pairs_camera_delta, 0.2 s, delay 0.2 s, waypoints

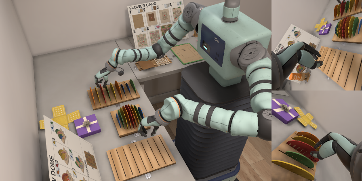R -189 -25 1386, -6 76 64, -97 9 -21, 5, tips 13 27 104, 13 52 105, 5 37 63. L 53 173 1012, 4 75 66, 99 8 -15, 13, tips 13 -26 104, 18 -52 105, 3 -52 105. Base. Camera 972, -4 -75 -66

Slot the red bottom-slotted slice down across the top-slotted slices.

R: position x=-1 y=-1 z=+1 rotation rx=+0.0 ry=-0.1 rz=-0.1 grip=-2 thumb thumb_x=-1 thumb_y=+2 thumb_z=+0 index index_x=+0 index_y=-2 index_z=+0 middle middle_x=+0 middle_y=+0 middle_z=-1 | L: position x=+0 y=+0 z=+1 rotation rx=+0.1 ry=-0.2 rz=-1.0 grip=+1 thumb thumb_x=+0 thumb_y=+0 thumb_z=+1 index index_x=+0 index_y=+0 index_z=-1 middle middle_x=+0 middle_y=+1 middle_z=+0 | base forward=+1 left=+0 turn_left=+0.0
